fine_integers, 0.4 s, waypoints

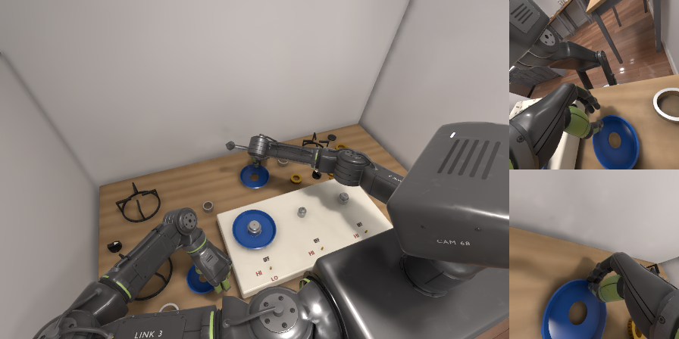R 649 2 27, 0 0 -100, 86 -50 0, 0, tips 14 44 122, 24 55 125, 6 55 124, -10 41 57, -22 41 52. L 248 294 52, 0 0 -100, 87 49 0, 21, tips 15 -29 124, 24 -65 125, 6 -65 125, -10 -41 66, -22 -39 60. Base. Camera -8 299 799, 61 -27 -74, -37 -93 3
64901,241,2745,27235,15646,-78,0,1437,4384,12247,2357,5469,12499,616,5509,12444,-973,4130,5678,-2175,4113,5167,24802,29389,5150,-15785,-27153,62,2073,1488,-2901,12426,2355,-6477,12533,634,-6469,12499,-998,-4063,6594,-2152,-3911,5966,0,0,0

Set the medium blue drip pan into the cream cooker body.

63798,-608,9323,27000,16440,-326,0,2190,8191,9743,1845,3131,11307,419,3328,11073,-1071,4246,5566,-2137,4109,5170,24791,29380,5158,-15786,-27154,58,2093,1499,-2882,12430,2353,-6484,12532,636,-6476,12496,-1001,-4067,6611,-2105,-3918,5900,-10,1,0
